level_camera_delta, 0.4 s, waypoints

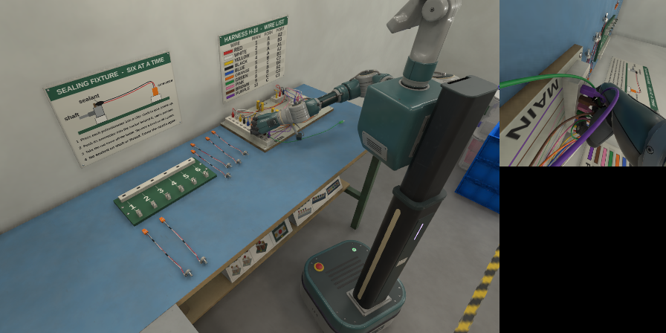R 13 760 1156, -57 46 69, -75 7 -66, 0, tips 16 36 107, 19 55 108, 7 45 62, -10 43 56, -22 41 51. Base. Camera 1608, -1 65 76, 100 1 0

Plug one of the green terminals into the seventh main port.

R502504501500500500500t504523484i505478483r500499500l501499501 B500500500
